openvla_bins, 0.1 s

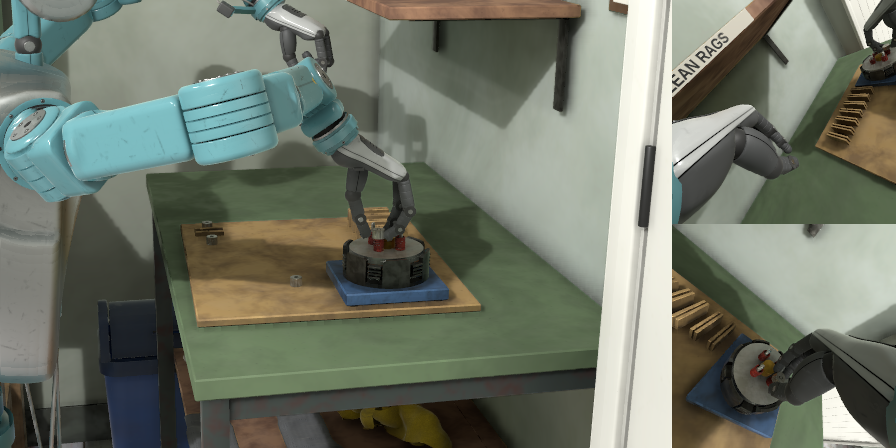R 57 6 1548, -2 95 30, 100 -1 8, 16, tips 15 31 124, 23 62 125, 6 63 125. L -41 -244 1914, 16 96 24, -95 8 31, 1, tips 16 -35 124, 16 -59 125, 7 -43 74. Base. Camera 561, 1 -96 -29

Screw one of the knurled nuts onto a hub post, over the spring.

128 128 128 128 128 128 0 128 129 128 128 128 128 128 130 128 128 128 128 128 128 128 4 128 128 128 128 128 128 128 128 128 128 128 128
